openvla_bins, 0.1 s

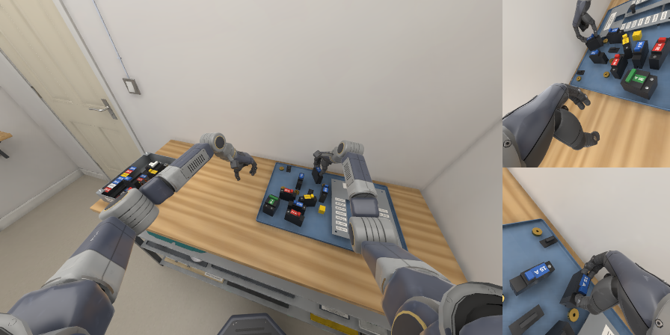R 339 11 834, 0 73 68, -4 -68 73, 38, tips 15 22 124, 24 75 125, 6 75 125, -10 40 64, -21 39 58. L -26 33 746, 0 73 68, -85 36 -39, 53, tips 15 -13 124, 24 -80 125, 7 -81 126, -10 -41 66, -21 -39 59. Base. Head -3 43. Camera 672, 0 -73 -68

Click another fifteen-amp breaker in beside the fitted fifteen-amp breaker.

124 117 117 127 125 125 60 128 130 126 128 126 127 128 126 127 128 128 127 128 129 127 128 128 128 128 128 128 142 128 128 128 128 128 128 128 128 128 128 128 128 128 128 128 128 128 128 128 128
